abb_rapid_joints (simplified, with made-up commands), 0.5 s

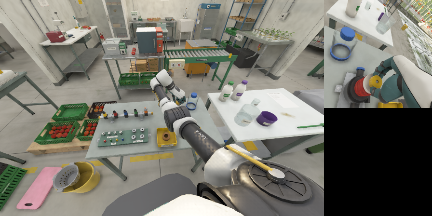R joints 58 3 35 -32 -112 117, 560 -359 149, 0 -1 -100, -59 -81 0, 24, tips 16 27 124, 24 65 125, 7 65 125, -10 43 56, -22 42 51. Torso joints 462. Base. Head -22 46. Camera 68 -35 685, 64 -26 -72, -38 -93 0
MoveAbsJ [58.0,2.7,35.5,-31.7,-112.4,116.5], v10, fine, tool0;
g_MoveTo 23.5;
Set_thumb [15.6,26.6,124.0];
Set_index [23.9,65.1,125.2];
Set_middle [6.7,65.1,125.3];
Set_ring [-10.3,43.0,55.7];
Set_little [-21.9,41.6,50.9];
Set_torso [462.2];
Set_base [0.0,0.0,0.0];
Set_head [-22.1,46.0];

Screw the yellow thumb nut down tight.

MoveAbsJ [48.1,2.3,54.0,-36.2,-108.0,93.9], v150, fine, tool0;
g_MoveTo 39.0;
Set_thumb [15.1,19.4,124.2];
Set_index [23.1,73.7,125.3];
Set_middle [6.4,73.3,125.5];
Set_ring [-10.3,41.0,59.7];
Set_little [-21.9,40.6,54.9];
Set_base [0.0,0.2,0.0];
